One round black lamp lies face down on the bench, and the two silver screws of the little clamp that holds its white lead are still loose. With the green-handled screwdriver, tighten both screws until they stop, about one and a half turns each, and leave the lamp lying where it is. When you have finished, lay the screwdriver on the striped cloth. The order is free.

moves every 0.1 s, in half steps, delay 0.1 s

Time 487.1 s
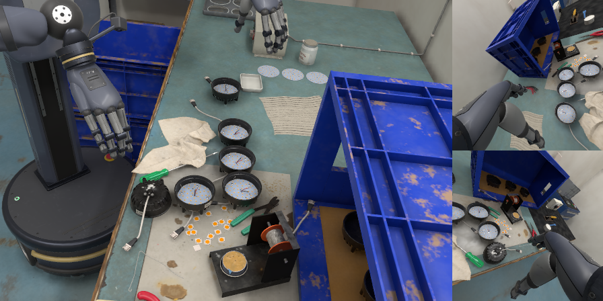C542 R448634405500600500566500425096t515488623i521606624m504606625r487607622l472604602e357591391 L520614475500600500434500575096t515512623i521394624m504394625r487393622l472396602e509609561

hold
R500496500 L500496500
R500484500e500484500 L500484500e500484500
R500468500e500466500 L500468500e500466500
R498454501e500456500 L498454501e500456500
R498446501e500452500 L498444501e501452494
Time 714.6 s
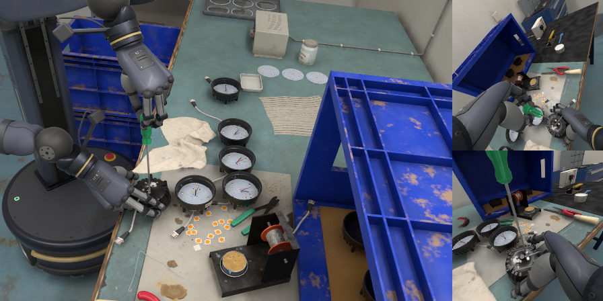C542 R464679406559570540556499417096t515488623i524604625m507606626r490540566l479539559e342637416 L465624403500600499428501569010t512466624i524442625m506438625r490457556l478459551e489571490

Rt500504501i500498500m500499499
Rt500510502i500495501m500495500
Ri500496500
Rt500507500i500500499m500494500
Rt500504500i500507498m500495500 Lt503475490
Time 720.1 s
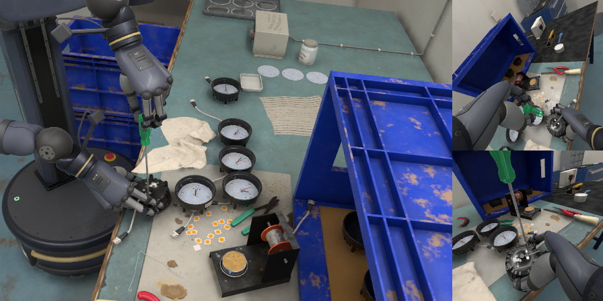C542 R464679406559570540556500417081t516502625i524598626m506599625r491540562l479540556e342637416 L465624403500600500428500569011t516466624i523441625m506439625r490457556l478459551e489572490

Lt501473489
hold
Lt501474489
L500506500
L500504500
L500502500t501475490m499514494
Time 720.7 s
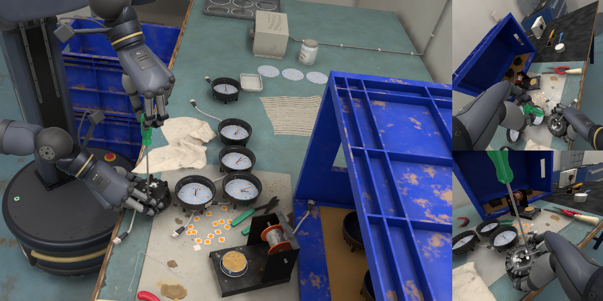C542 R464679406559570540556500417081t516502625i524598626m506598625r491540562l479540556e342637416 L466624403500600500428500569011t516466624i524442625m506439625r490457556l478459551e489572490

L500500500
L500498500
Lt500479492i498510496m500512494
Lt499484494i498507497m500510495
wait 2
Lt501482494
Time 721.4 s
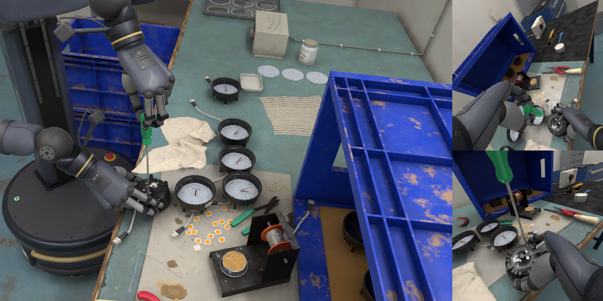C542 R464679406559570540556500417081t516502625i524598626m506598625r491540562l479540556e342637416 L466623403500600501428500569011t515467624i524442625m506439625r490457556l478459551e489572490

Lt501481493i498508497m500511495
Lt501480493
hold
hold
L500496500
L500494500
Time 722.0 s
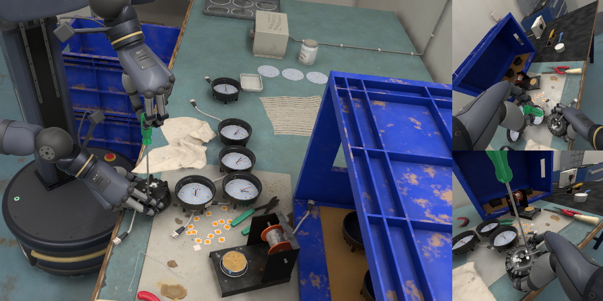C542 R464679406559570540556500417081t516502625i524598626m506598625r491540562l479540556e342637416 L466623403500600501428500569011t514467624i523441625m506439625r490457556l478459551e489572490

L499496506
L499498510
L500500507
Le501496502
L500502500
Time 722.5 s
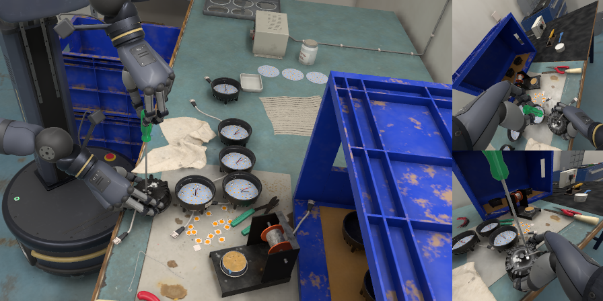C542 R464679406559570540556500417081t516502625i524598626m506598625r491540562l479540556e342637416 L465623404500600501428500569011t514467624i523441625m506439625r490457556l478459551e490571491

hold
hold
L504500499
L509500499
L511500498
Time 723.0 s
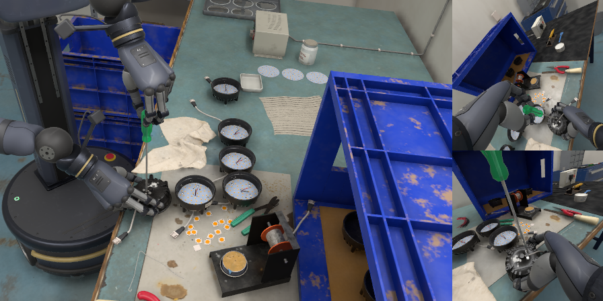C542 R464679406559570540556500417081t516502625i524598626m506598625r491540562l479540556e342637416 L466623404500600501428500569011t514467624i523441625m506439625r490457556l478459551e490571491

L509502499
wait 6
L500502500
hold
L500504500
hold
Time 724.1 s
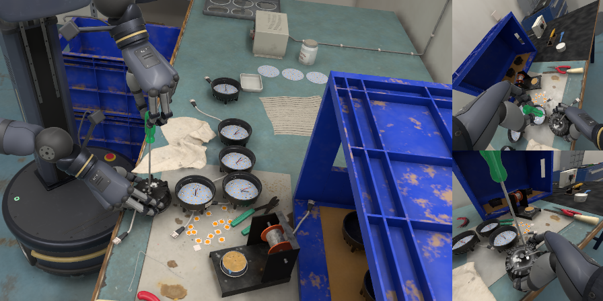C542 R464679406559570540556500417081t516502625i524598626m506599625r491540562l479540556e342637416 L467623404500600501428500569011t514467624i523441625m506439625r490457556l478459551e490571492

L500506500t502478492m499513494
Lt503475490i498510496m499514493
Lt503472488i498512496m499515492
Lt504471488m500516492
hold
L499504503500498500500t503472488
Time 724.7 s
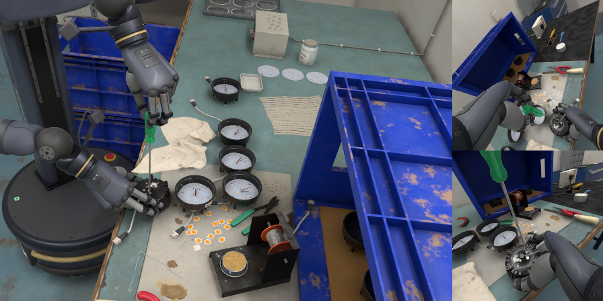C542 R464679406559570540556500417081t516502625i524598626m506599625r491540562l479540556e342637416 L467623404500600500428500569011t515466624i523442625m506439625r490457556l478459551e490572492

L499504503500486500500
L499506503500474500500t502474489m498515493
L497506502500468500500e481498479
L496504501501472502500t502475490i497511496
L498504501501496502500
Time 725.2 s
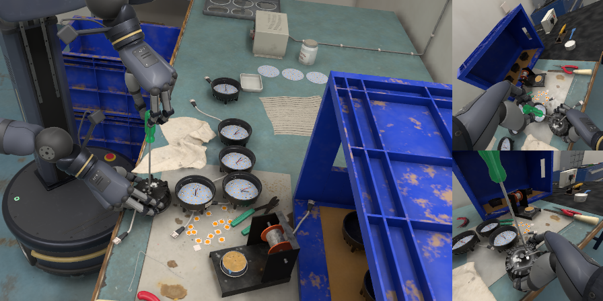C542 R464679406559570540556500417081t516502625i524598626m506599625r491540562l479540556e342636416 L467623405500600500417500555010t514466624i524441625m506439625r490457556l478459551e487571488

L499506503500522500500t503476490m500515492
L501506502500534500500
L501504502503538501500
L500504500503538501500
L500504500501536502500e519498526
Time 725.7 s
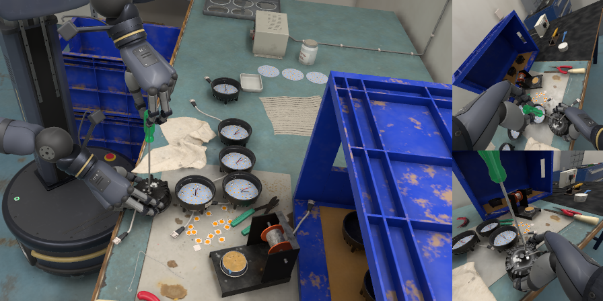C542 R464679406559570540556500417081t516502625i524598626m506599625r491540562l479540556e342637416 L467623405500600500428500570011t515466624i523441625m506439625r490457556l478459551e491572492

L500504500498524501500
hold
hold
hold
hold
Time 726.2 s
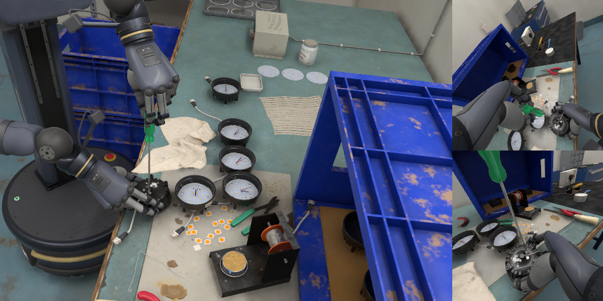C542 R464679406559571540556500417081t516502625i524598626m506599625r491540562l479540556e342638416 L467623405500600499441501581011t515466624i523441625m506439625r490457556l478459551e493571496

L500506500503484501500
L500508500503468501500
L499508498501458502500
L499508498500458500500t501475490
L496508493502472499500
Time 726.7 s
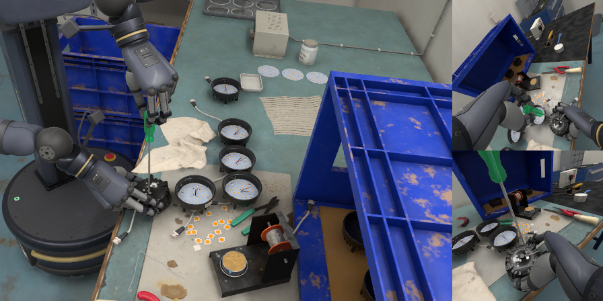C542 R463679406559570540556500417081t516502625i524598626m506599625r491540562l479540556e342638416 L467623405500600500427500568011t515466624i523441625m506439625r490457556l478459551e491571492

L494508487
L493508486501498502500
L494508487501502502500
L497508492501514502500
L498508497500526500500
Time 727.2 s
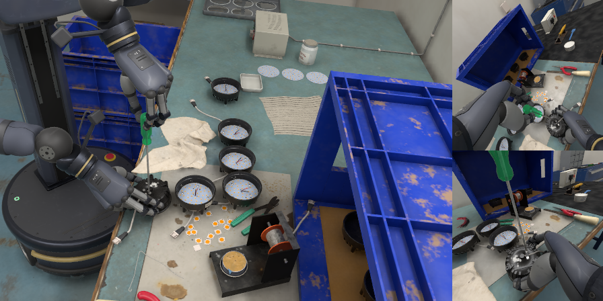C542 R464679406559570540556500417081t516502625i524598626m506599625r491540562l479540556e342638416 L465623402500600500420500559011t515466624i523441625m506439625r490457556l478459551e486572487

L500508500500532500500e520498520
Re501494502 L501506502500530500500
L501498502500520500500
hold
hold
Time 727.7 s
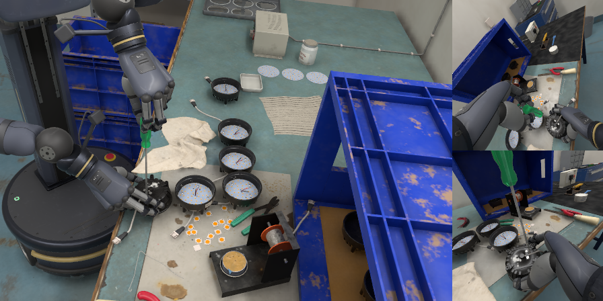C542 R464679406559570540556499417081t516502625i524598626m506599625r491540562l479540556e342637416 L465624402500600500436500577011t514466624i523441625m506439625r490457556l478459551e490572491

L501500497
hold
L500500500
hold
hold
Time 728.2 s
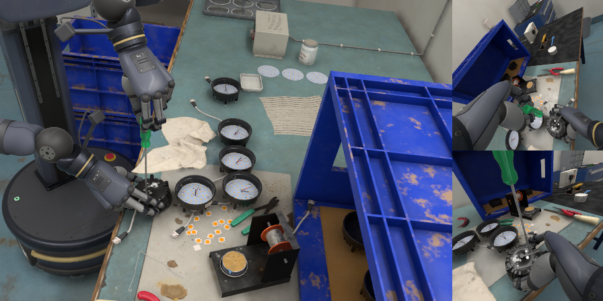C542 R464679406559570540556500417081t516502625i524598626m506599625r491540562l479540556e342637416 L465624402500600500436500577011t514466624i523441625m506439625r490457556l478459551e490572491

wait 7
Rl500499501
Rt499505501i500500501m500495501
Rt499497501i500502500m500499501r500500502l500500502
Rt499491500i500503500m500503501l500500502
Rt498490499i500503499m500503500
Rt499492498r500500502l500500502
Rt500497499
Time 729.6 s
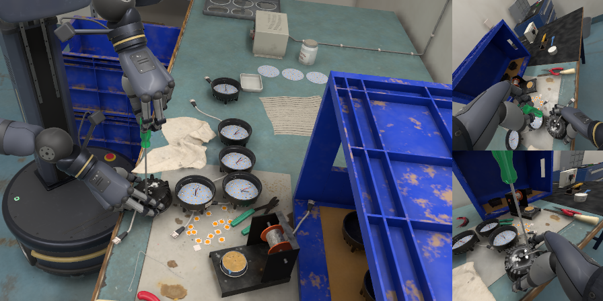C542 R464679406559571540556500417093t515493625i524601626m506602626r491540564l478539558e342637416 L465624402500600500436500577011t514466624i523441625m506439625r490457556l478459551e490572491

R502498503500508500500l501500501 L500494500
R505500504501516502500 L500490500
R507500507499520503500 L500490500500490500500
R506500506498520501500 L498494501500480500500
R505500504500516500500 L498498501500482500500
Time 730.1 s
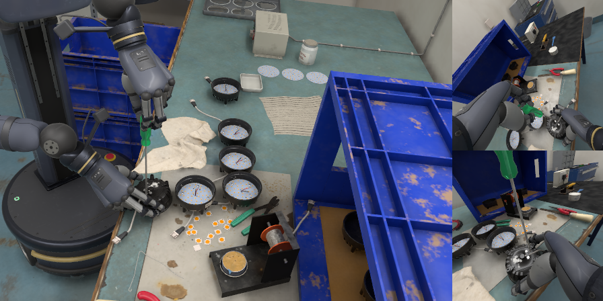C542 R465679406561571534548500412095t515492624i524602625m506602625r491540566l479539560e343642421 L465623402500600501434500575011t514466624i523441625m506439625r490457556l478459551e490572491

hold
R500500500
Rt500503500i500497500m500497500
Rt500506500i500495500m500495500
Rt500506500m500495500
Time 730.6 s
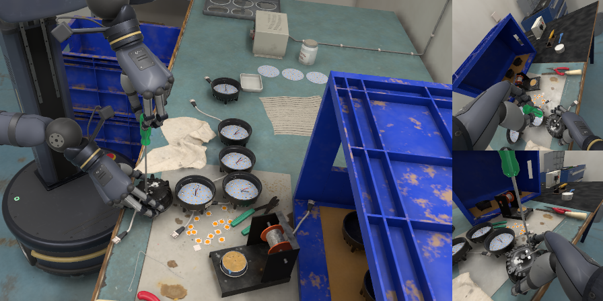C542 R465679406564571530542500409092t515493624i524600626m506601625r491540566l479539560e344645425 L465623402500600501428500569011t514466624i523441625m506439625r490457556l478459551e488572489

Rt500506500i500496500m500495500
Rt500502500i500495500m500499500
hold
Rt500512501m500495500
Rt501526501i499492501m500489500r499500497l500500497
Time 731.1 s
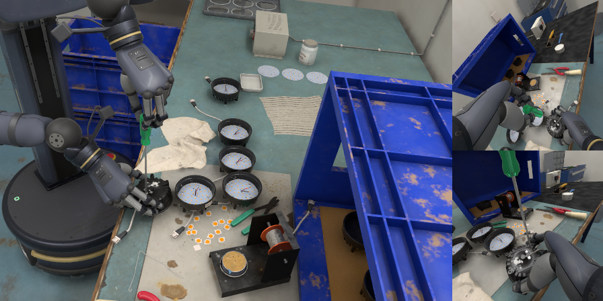C542 R465679406564571530542500409085t515496624i524594625m506598625r491540566l479539560e344645425 L465623402500600501428500569011t514466624i523441625m506439625r490457556l478459551e488572489

Rt501537498i499486501m500483499
Rt501536498i499485501m500482499
Rt501535497i499483501m500481499r500500497l501500498
Rl501501498
Rr500500497l501501498
Rr500501497l500500498
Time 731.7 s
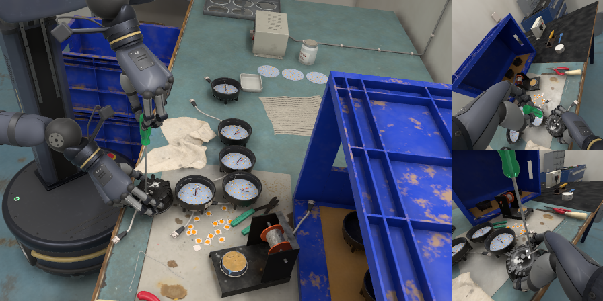C542 R465679406564571530542500409080t516501625i524594625m506597625r490540561l479540556e344645425 L465623402500600501428500569011t514466624i523441625m506439625r490457556l478459551e488572489

hold
Rt499533497m500481499r500501497l500500498
hold
hold
Rt498533497r500501499l500501498
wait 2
Rr499501499
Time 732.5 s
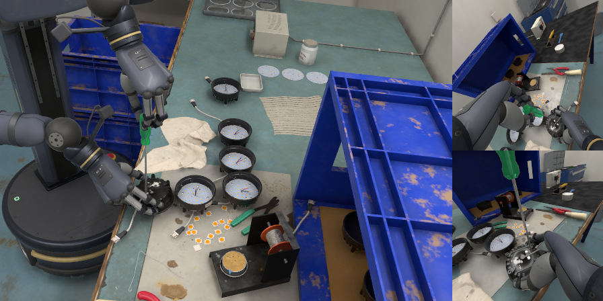C542 R465678406564571530542501409078t517502625i524594626m506596625r490542557l478541551e344645425 L465623402500600501428500569011t514466624i523441625m506439625r490457556l478459551e488572489

hold
hold
hold
hold
Rt497532497
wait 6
L507500503e504490507
Rt496532497m501481499 L513500508e509494511
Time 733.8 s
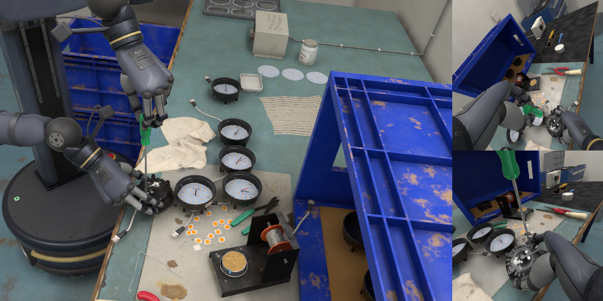C542 R465678406564571530542501409078t517502625i524593626m506596625r489543556l478541551e344645425 L465623402500600501428500569011t514466624i523441625m506439625r490457556l478459551e488572489

L514500510e512496514
L511500509e508502509
L506502506e504500507
Re500500500 Le502500503
hold
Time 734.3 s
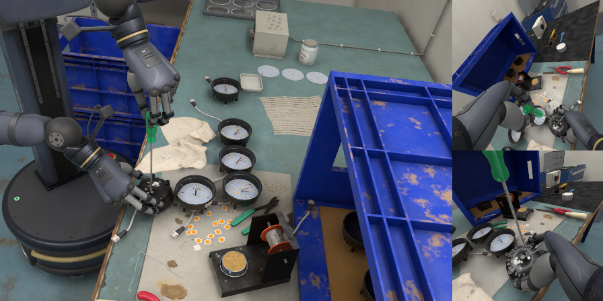C542 R465678406564571530542501409078t516502625i525593626m507597625r489543556l478541551e344645425 L468623404500600500428500569011t514466624i523441625m506439625r490457556l478459551e490571492

hold
hold
hold
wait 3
L502498499
hold
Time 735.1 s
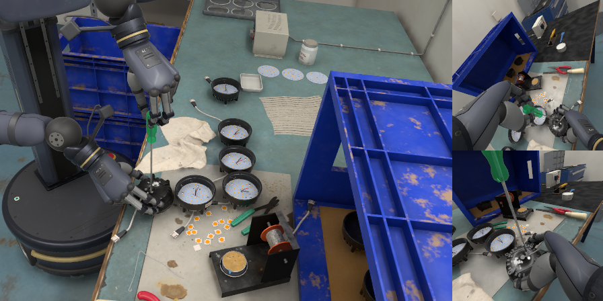C542 R465678406564571530542501409078t516502625i525593626m507596625r489543556l478541551e344644425 L468623404500600501428500569011t514466624i523441625m506439625r490457556l478459551e490571492

L503500498
hold
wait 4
L502502499
hold
Rt498532497i497484501 L502504499
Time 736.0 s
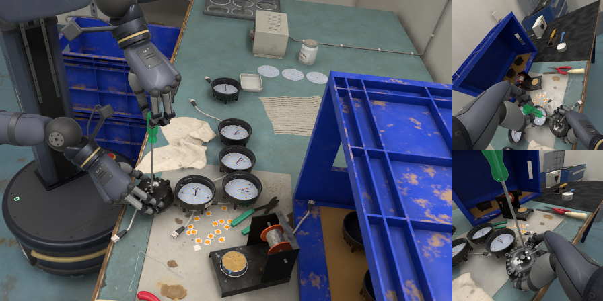C542 R465678406564571530542501409078t516502625i525593626m507596625r489543556l478541551e344644425 L468623403500600501428500569011t514466624i523441625m506439625r490457556l478459551e490571492

L502504499
hold
L500506500
L500508500
L500508500
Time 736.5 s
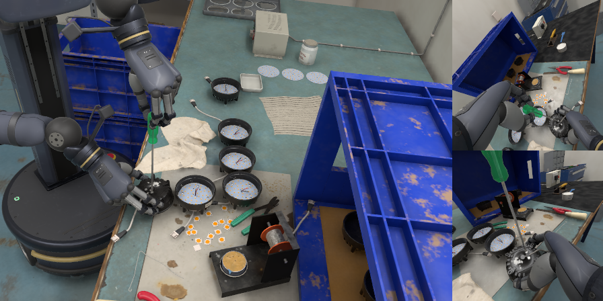C542 R465678406564571530542501409078t516502625i524594626m507597626r489543556l478541551e344644425 L469623403500600500428500569011t514466624i523441625m506439625r490457556l478459551e490571492

hold
hold
L500508500500488500500
L500508500500478500500
L500508500501474502500
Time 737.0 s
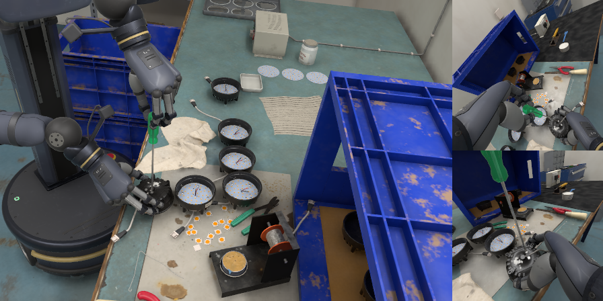C542 R465678406564571530542501409078t516502625i524594626m507596626r489543556l478541551e344644425 L469624403500600500423500564011t514466624i523441625m506439625r490457556l478459551e489571490

L500504500501480502500
L500504500500502500500
L500504500500528500500
L500504500500540500500
L500504500500544500500e524498530
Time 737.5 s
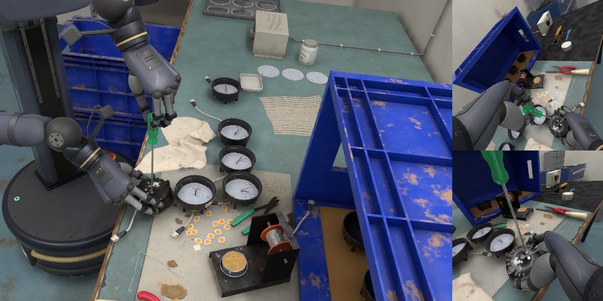C542 R465678406564571530542501409078t516502625i524593626m507596626r489543556l478541551e344644425 L469624403500600500426500567011t514466624i523441625m506439625r490457556l478459551e489572490

L500504500500544500500
L500504500500542500500
L500504500500526500500
hold
Lt498475490i498512495m500514493
